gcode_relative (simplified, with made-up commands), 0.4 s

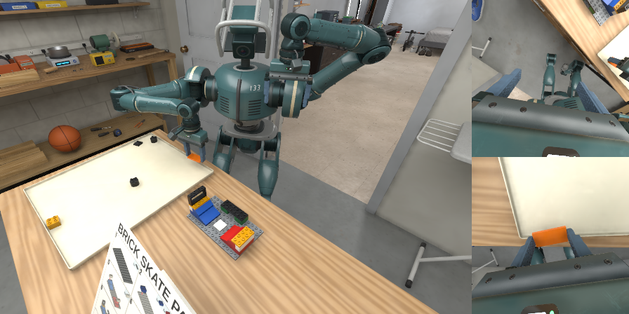R 329 -132 66, -1 0 -100, -27 -96 0, 63. L 296 192 321, 0 0 -100, 0 -100 0, 110. Base. Camera 1017 218 626, -77 -20 -60, -25 97 0

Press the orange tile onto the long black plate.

T1 G91 G1 X0.1 Y0.1 Z5.5 A0.0 B0.0 C0.0 S53.4
